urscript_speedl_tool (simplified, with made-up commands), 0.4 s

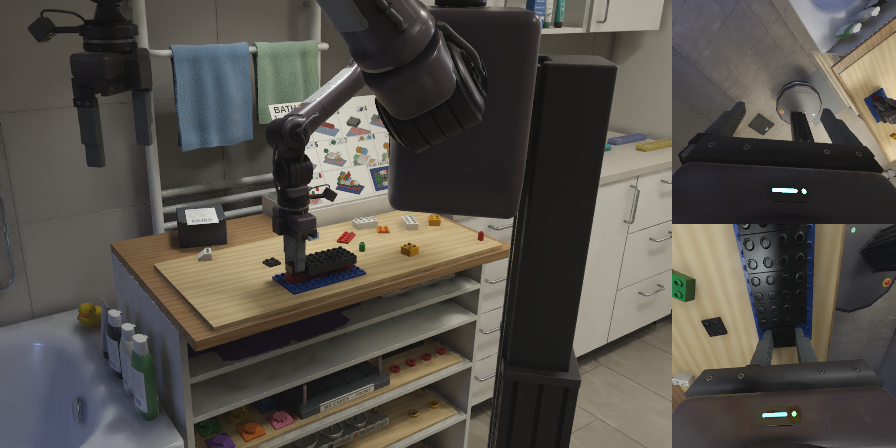R -82 556 1253, 0 100 0, 56 0 -83, 30. L -277 193 804, 0 100 0, 21 0 98, 110. Base. Camera 618, 0 35 94, 100 -1 0

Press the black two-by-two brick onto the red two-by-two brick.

right: speedl(in_tool([-0.001, -0.002, 0.008, 0.00, 0.00, 0.00]), a=5)
right: rq_move(254)
left: speedl(in_tool([0.000, 0.000, 0.000, 0.00, 0.00, 0.00]), a=5)
left: rq_move(0)
set_base([0.000, 0.000, 0.000])
